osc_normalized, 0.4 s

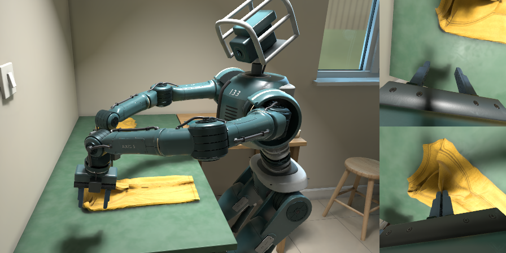R 558 57 78, 4 3 -100, -59 -80 -5, 3. L 581 246 94, 17 -17 -97, -99 -6 -16, 58. Base. Camera 436 1079 616, -15 -93 -33, -99 15 3

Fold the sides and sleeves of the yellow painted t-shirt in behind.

[0.011, 0.088, -0.083, -0.084, -0.072, -0.236, 0.94, 0.000, 0.000, 0.000, 0.000, 0.000, 0.000, -0.06, 0.000, 0.000, 0.000]
